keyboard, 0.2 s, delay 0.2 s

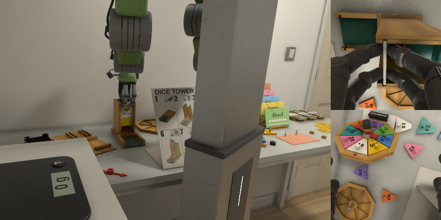R 294 146 1321, 13 94 31, 65 16 -75, 126, tips 18 -74 147, 18 74 147, -18 74 147, -18 -74 147. L -152 294 1168, 0 100 0, -44 0 90, 1, tips 19 7 147, 18 -10 147, -18 -9 147, -18 8 147. Base. Camera 460, 2 26 96, 100 -6 0

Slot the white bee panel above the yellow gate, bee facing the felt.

L> z14 thumb 0 9 0 index 0 -9 1 middle 0 -8 1 ring 0 8 1
